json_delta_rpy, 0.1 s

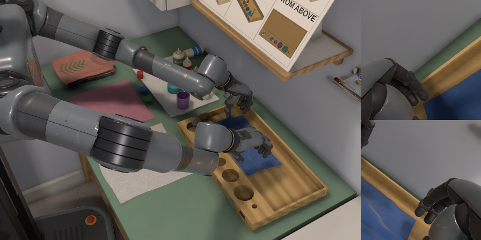R 663 -212 95, 26 6 -96, 94 20 26, 44, tips 17 16 124, 26 77 125, 6 77 124, -15 77 121. L 714 4 60, -3 0 -100, -98 -21 3, 43, tips 17 -12 124, 26 -70 125, 6 -74 125, -15 -73 121. Camera 261 -930 991, 19 70 -69, 96 -27 -1

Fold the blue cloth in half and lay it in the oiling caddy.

{"left": {"position": {"x": 1.2, "y": -0.7, "z": 0.6}, "grip": 0.31, "thumb": {"thumb_x": 0.0, "thumb_y": -2.6, "thumb_z": 0.1}, "index": {"index_x": -0.3, "index_y": 2.6, "index_z": 0.4}, "middle": {"middle_x": 0.0, "middle_y": -2.3, "middle_z": 0.4}, "ring": {"ring_x": 0.3, "ring_y": -1.4, "ring_z": 0.0}}}
